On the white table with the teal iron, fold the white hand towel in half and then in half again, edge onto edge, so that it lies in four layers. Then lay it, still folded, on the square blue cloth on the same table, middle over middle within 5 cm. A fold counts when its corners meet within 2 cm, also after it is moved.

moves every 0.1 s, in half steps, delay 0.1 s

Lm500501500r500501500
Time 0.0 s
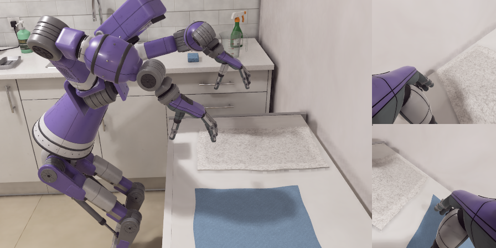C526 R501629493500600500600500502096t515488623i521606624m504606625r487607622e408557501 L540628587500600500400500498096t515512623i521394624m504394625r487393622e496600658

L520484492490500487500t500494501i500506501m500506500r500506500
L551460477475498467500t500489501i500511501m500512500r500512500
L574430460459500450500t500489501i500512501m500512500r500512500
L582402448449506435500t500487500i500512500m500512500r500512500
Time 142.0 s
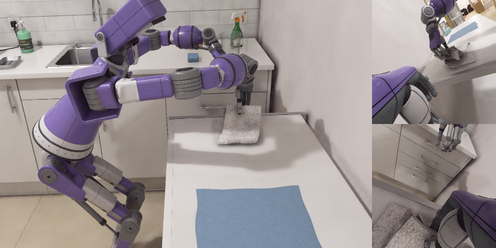C526 R550658599493598483521518596006t514526625i520548625m504547625r487547622e498603533 L540650676512597477453526585045t515483624i521423625m504423625r488423621e453613718

R502516504t503526492e503502507
R502534510i499487494e506510510
R504544514e506516515
R503544512
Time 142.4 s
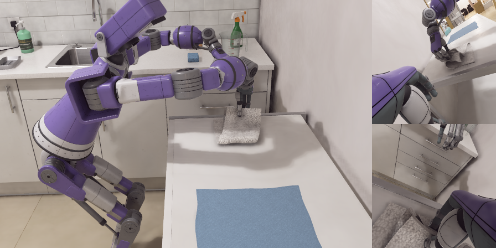C526 R550664601493598483521518596006t515526625i522548625m504547626r487547622e498605535 L540650676512597477453526585045t515483624i521423625m504423625r488423621e453613718

R501530508t502522494i498493497m501498498r500503500
Rt501511497i498505500m500509500r500510500
Rt500502499i498516501m500520502r499521502
Rt500499500i499517501m500515500r500515499
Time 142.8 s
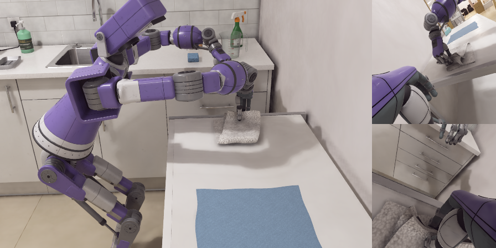C526 R551667602493598483521518596012t515529624i522555626m504557626r487557623e499607536 L540650676512597477453526585045t515483624i521423625m504423625r488423621e453613718

Rt500497500i499516499m501513499r501509499
Rt500497500i499508499m500504498r501504498
Ri500502499m500502499
hold
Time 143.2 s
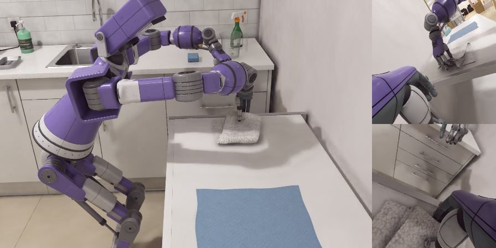C526 R550667602493598483521518596027t515526624i521569625m504568625r488567621e499607536 L540650676512597477453526585045t515483624i521423625m504423625r488423621e453613718

Ri500498500
hold
hold
hold
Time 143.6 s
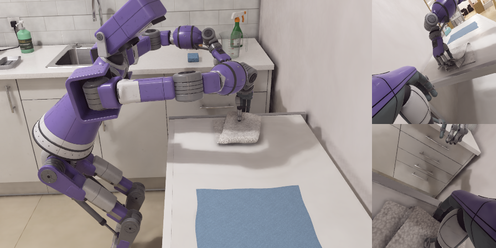C526 R550667602493598483521518596026t515526624i521567625m504568625r488568621e499607536 L540650676512597477453526585045t515483624i521423625m504423625r488423621e453613718

hold
hold
hold
R499498498510500498500
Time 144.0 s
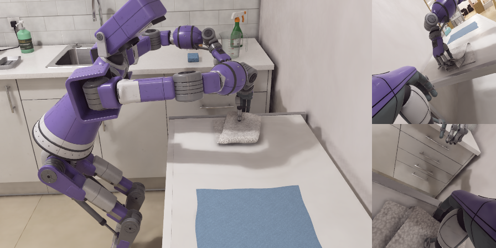C526 R551667602493598483521518596026t515526624i521567625m504568625r488568621e499607536 L540650676512597477453526585045t515483624i521423625m504423625r488423621e453613718

R500496496520500496500t500502500i500498500m500498500r500498500
R499496492524500496500t500504500i500496500m500496500r500496500
R499496492520500496500t500504500m500496500
R499496492516500498500t500504500i500496500m500495500r500496500
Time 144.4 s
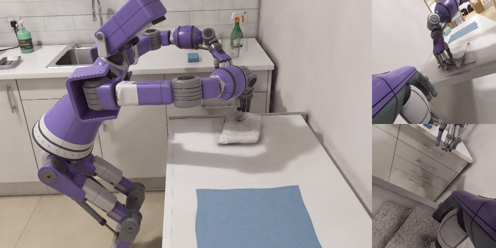C526 R550667601496600497521504598020t515529624i521564625m504565625r488565621e497610528 L540650676512597477453526585045t515483624i521423625m504423625r488423621e453613718

R499494492512500497500t500504500i500496500m500495500r500496500
R497496493508500499500t500504500i500496500r500496500
R498498494506500500500t500504500i500495500m500495500r500496500
R500500494506500500500t500504500i500495500m500495500r500496500
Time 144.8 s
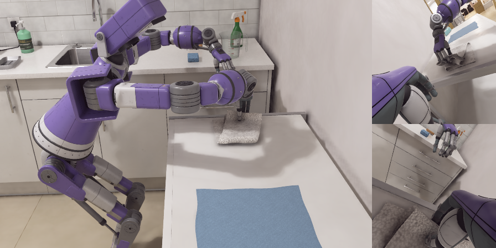C526 R550666600497600504521497598012t515532624i521560625m504560625r488560621e496612524 L539650676512597477453526585045t515483624i521423625m504423625r488423621e453613718

R499500492t500505500i500495500m500495500r500496500
R497500493502500499500t500506500i500494500m500495500r500496500
Rt500507500i500493500m500494500r500496500
Rt500507499i500492499m500494499r500496500
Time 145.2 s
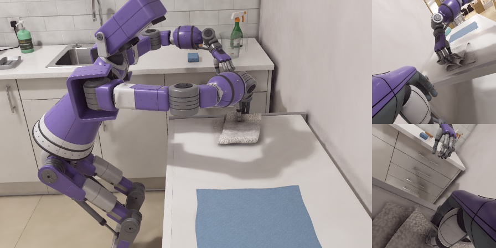C526 R550666599498600506521495598008t515533626i521557627m504556626r488555621e495613522 L539650676512597477453526585045t515483624i521423625m504423625r488423621e453613718

R502502499t500504499i500491498m500493499r500496500
Rt500504498i500494498m500492498r500496500
Rt500513497i500493498m501496498r500494500
Rt501522494i499490496m501496497
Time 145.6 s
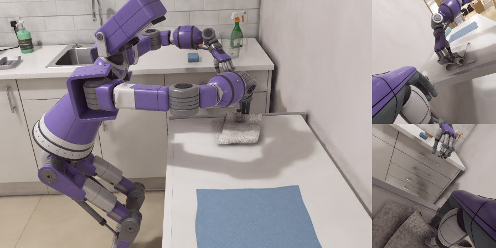C526 R550666599498600506521495598007t515530626i521553626m503552627r488550622e495613522 L540650676512597477453526585045t515483624i521423625m504423625r488423621e453613718

Rt502529491i499486495m501494496
Rt502530490i498485494
R498490494500498500500
R493474488497494499500t502529489i498484494m501492496
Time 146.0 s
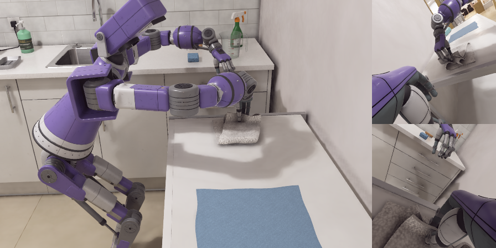C526 R550665598498600506521495598005t515533626i521554627m504553626r487549622e495613521 L540650676512597477453526585045t515483624i521423625m504423625r488423621e453613718

R490458482496492500500t502529489
R490452480494492500500t502529489e492468490
R492452480494492500500t501530489i495485494m500492496e493466494
R492456480495492498500
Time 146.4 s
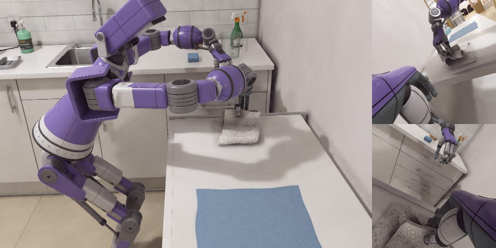C526 R548656594498600502515499599004t517533626i525552626m504552626r487549622e494607520 L540650676512597477453526585045t515483624i521423625m504423625r488423621e453613718

R494466485497494499500
R495486493498496501500m501492496
hold
hold
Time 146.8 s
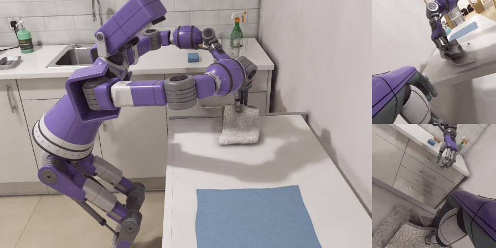C526 R547652592498600500512500599004t515533626i521553626m503552626r488548622e493605519 L540650676512597477453526585045t515483624i521423625m504423625r488423621e453613718

Ri499484493
hold
hold
Ri496484493
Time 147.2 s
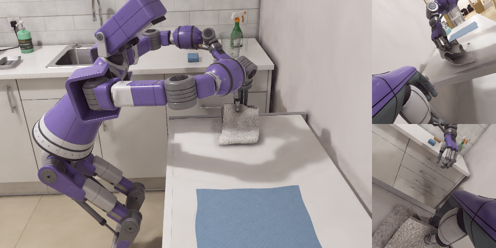C526 R547652592498600500512500599004t517533626i524553626m503552626r487548622e493605519 L540650676512597477453526585045t515483624i521423625m504423625r488423621e453613718

hold
hold
hold
hold
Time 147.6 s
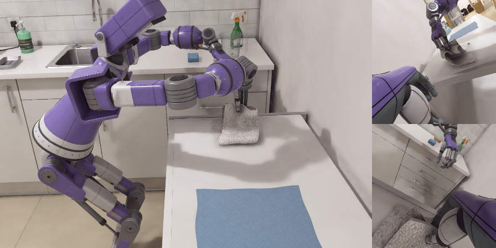C526 R547652592498600500512500599004t514534626i519554626m503552626r488548622e493605519 L540650676512597477453526585045t515483624i521423625m504423625r488423621e453613718

hold
hold
hold
hold
